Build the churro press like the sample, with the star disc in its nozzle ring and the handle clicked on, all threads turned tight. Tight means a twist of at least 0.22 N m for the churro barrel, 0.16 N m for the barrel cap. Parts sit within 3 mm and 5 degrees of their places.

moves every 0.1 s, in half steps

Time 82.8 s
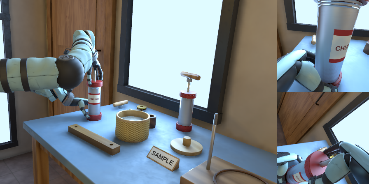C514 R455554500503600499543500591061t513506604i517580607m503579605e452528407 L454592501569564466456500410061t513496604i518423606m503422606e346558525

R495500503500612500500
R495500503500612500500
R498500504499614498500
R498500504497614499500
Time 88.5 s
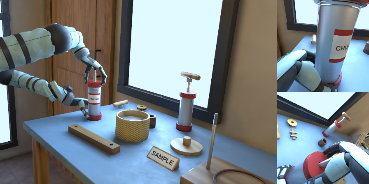C514 R455554501500600500597500475061t513503605i518576606m503576605e435507432 L454592501569564466456500410061t513496604i518423605m504422605e346558525

R497496499500548500500
hold
R498496497
hold
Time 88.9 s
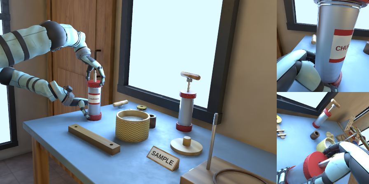C514 R455554501500600500589500455061t513503605i517576606m503576605e431506437 L454592501569564466456500410061t513496604i518423605m504422605e346558525

Rt501517500i500489500m501495500
Rt500506500i500496500m500498500
Rt500499500i500501500m500501500
R498496497500502500500t500499500i500501500m500501500
R498496497500496500500t500499500i500502500m500502500
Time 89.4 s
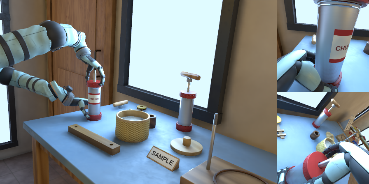C514 R455554501500600500589500455065t513500605i518578606m503577605e431506437 L454592502569564466456500410061t513496604i518423605m503422605e346558525

R497498499500468500500t500499500i500503500m500503500
R499498498500438500500t500496500i500505500m500507500
R498496497500416500500t500495500i500505500
R498496497500406500500 Lt502473497i499517500
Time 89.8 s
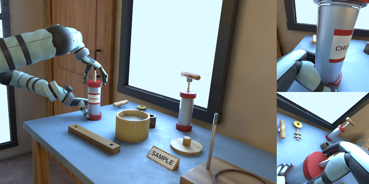C514 R455554501500600499600500504076t513495605i518584606m503583605e439508427 L454592502569564466456500410061t513496604i518423605m503422605e346558525

R498496497501402502500m501502500
R498498497501400502500
R499498498501400502500
R497498499501400502500
